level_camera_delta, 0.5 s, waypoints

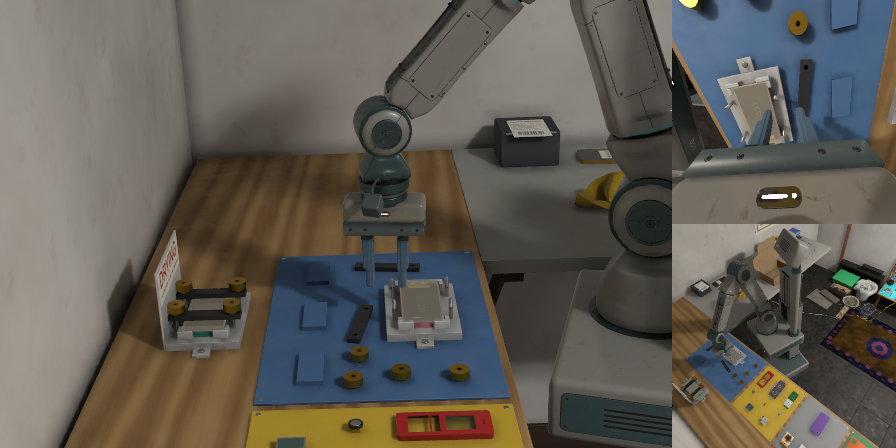R 44 609 1276, 0 100 1, -99 0 13, 34. Camera 1484, -2 38 92, 100 5 0

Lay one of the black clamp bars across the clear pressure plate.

R460524489499510500500
